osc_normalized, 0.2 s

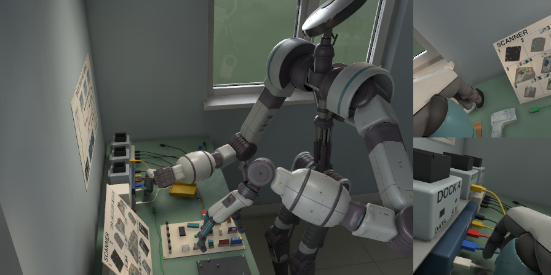R 620 -459 750, 27 -30 -91, -37 -91 19, 12, tips 24 36 133, 26 81 135, 9 54 92. L 605 273 1051, 0 0 -100, -100 0 0, 119, tips 21 14 152, 30 -130 154, 6 -130 154. Base. Camera 1070 1058 1911, -40 -78 -49, -89 46 1

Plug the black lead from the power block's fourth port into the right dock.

[-0.096, 0.032, 0.264, 0.001, -0.003, -0.015, 0.83, 0.000, 0.000, 0.000, -0.004, -0.007, 0.003, 0.000, 0.000, 0.000, 0.000, 0.000, 0.000, 0.000, 0.000, 0.000, -1.00, 0.000, 0.000, 0.000, 0.000, 0.000, 0.000, 0.000, 0.000, 0.000, -0.002, 0.000, -0.002]
